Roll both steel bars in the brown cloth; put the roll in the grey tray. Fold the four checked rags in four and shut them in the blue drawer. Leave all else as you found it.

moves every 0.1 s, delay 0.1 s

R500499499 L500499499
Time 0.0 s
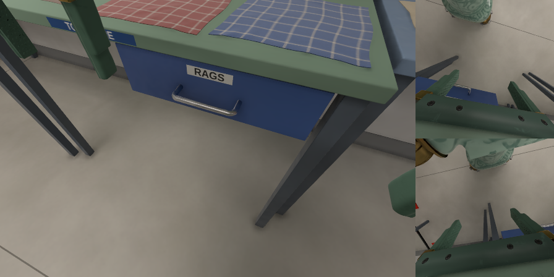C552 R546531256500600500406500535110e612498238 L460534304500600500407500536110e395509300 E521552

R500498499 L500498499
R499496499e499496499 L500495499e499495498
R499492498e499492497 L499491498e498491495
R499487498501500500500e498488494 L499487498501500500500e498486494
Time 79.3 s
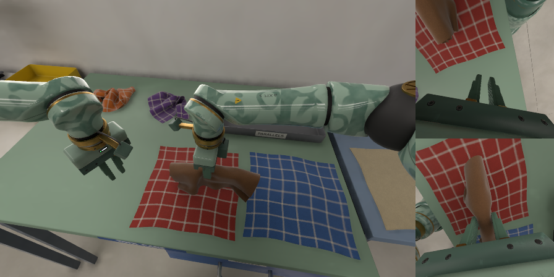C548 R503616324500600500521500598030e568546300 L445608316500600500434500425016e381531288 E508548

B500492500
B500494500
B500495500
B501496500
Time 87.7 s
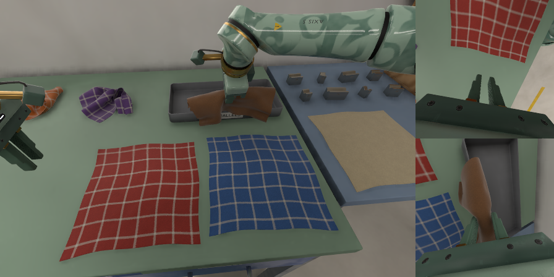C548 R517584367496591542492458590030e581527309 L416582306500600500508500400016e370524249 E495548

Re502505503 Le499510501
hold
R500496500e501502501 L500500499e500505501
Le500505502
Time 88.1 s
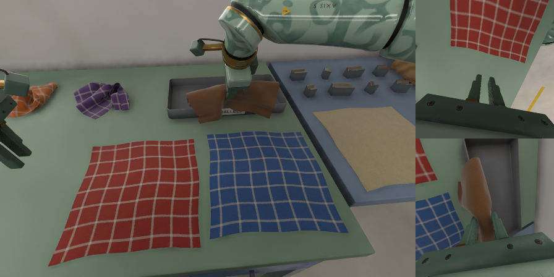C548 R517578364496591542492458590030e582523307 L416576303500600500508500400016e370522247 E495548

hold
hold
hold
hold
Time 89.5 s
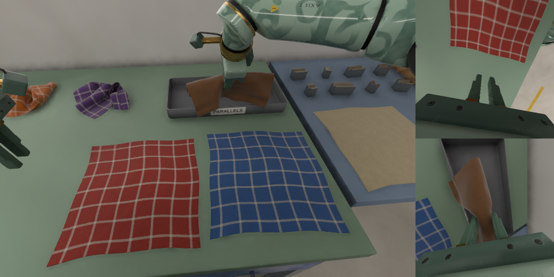C548 R515579377496588547493453588030e575526309 L416575303500600500508500400016e369523247 E495548

R498503528504500501500
R498504526504500501500
R497504525504500500500
R497506524504500500500
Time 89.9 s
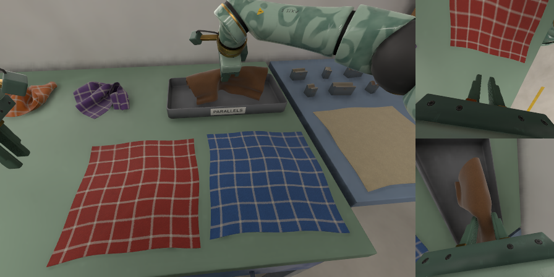C548 R514581390495586551493449586030e567531311 L416575303500600500508500400016e369523247 E495548

R498508522
R499509516502500500500
R499510509
R499510504
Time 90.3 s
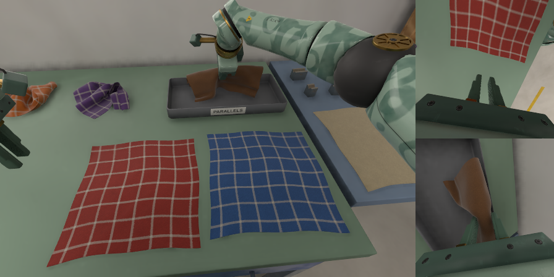C548 R514586400495584553493446584030e557536311 L416575303500600500508500400016e370523247 E495548

R500511500
R500511498
R500512496500500500500
R500510494499500500500
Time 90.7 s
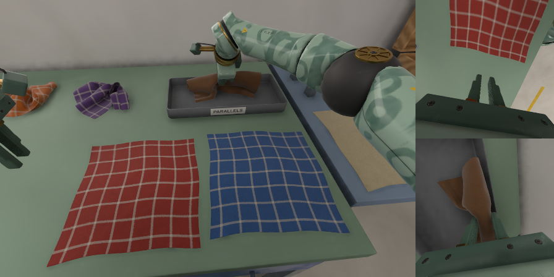C548 R513592401496584554493446584030e555540311 L416575303500600500508500400016e370523247 E495548

R500508491497500500500
R501506489496500500500
R501505487496500500500
R501503485495500499500
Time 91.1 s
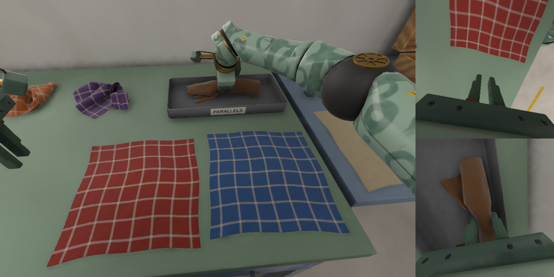C548 R513597398495586550493450586030e556542311 L416575303500600500508500400016e370523247 E495548

R502502485493500499500
R501501484492500499500 L500499499
R501502484492500499500
R501503485492500499500
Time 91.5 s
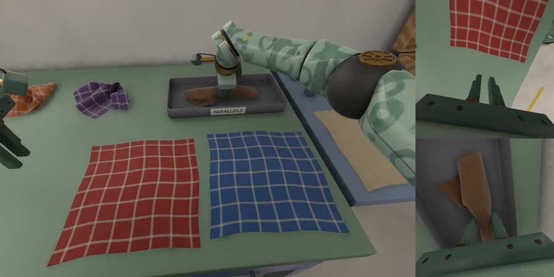C548 R514599393496591542493458590030e558541312 L416575303500600500508500400016e370523247 E495548

R502504485492500499500
R502505485491500499500
R501505486491500499500
R501505488493500499500
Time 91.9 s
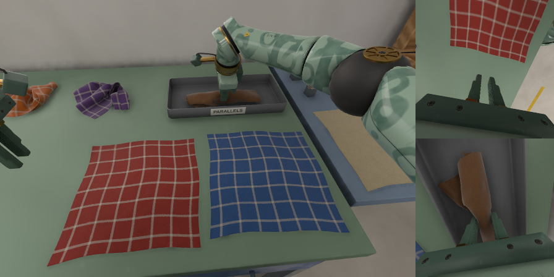C548 R515599387497595532492468594030e558540312 L416576303500600500508500400016e370523248 E495548

R501505491495500500500
R501505494
hold
hold
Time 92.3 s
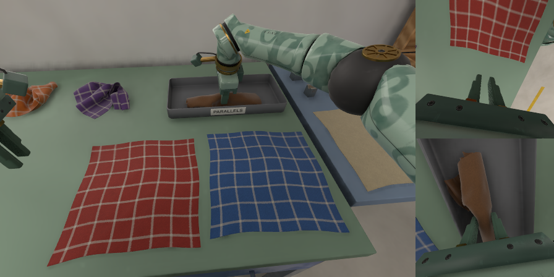C548 R515599384497597525492475596029e558539312 L416575303500600500508500400016e370523247 E495548

hold
hold
hold
R501503501499500499520
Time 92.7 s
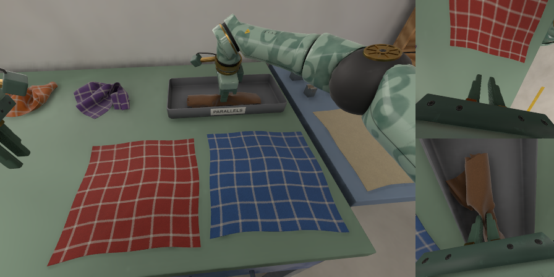C548 R515599384497597525492475596010e558539312 L416575303500600500508500400016e370523248 E495548

R501499501
hold
R500498499
hold
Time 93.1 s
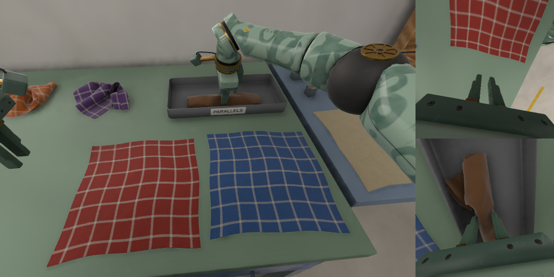C548 R515599384498597524492476597030e557539311 L416575303500600500508500400016e370523247 E495548

hold
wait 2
R502494498
R503489497
R505483497
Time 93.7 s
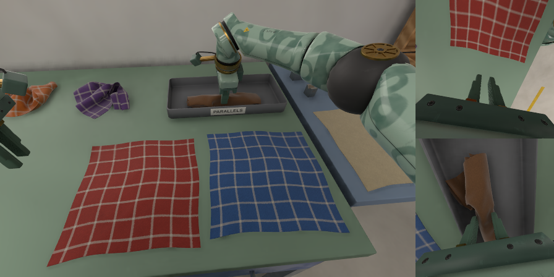C548 R515598383498597524492476597030e557538312 L416575303500600500508500400016e370523247 E495548

R506479496
R511476495
R515475494
R519474494
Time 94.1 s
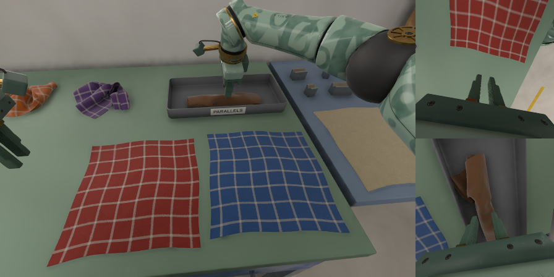C548 R518590382498597525492475597030e563533312 L416575303500600500508500400016e370523247 E495548

R520475495
R517479496
R512485497
R506493498
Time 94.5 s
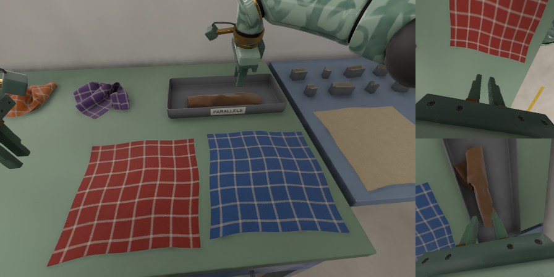C548 R525580380498597525492475597030e571526310 L416575303500600500508500400016e369523247 E495548

hold
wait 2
R500499499
R496499498
R489499497500501501500
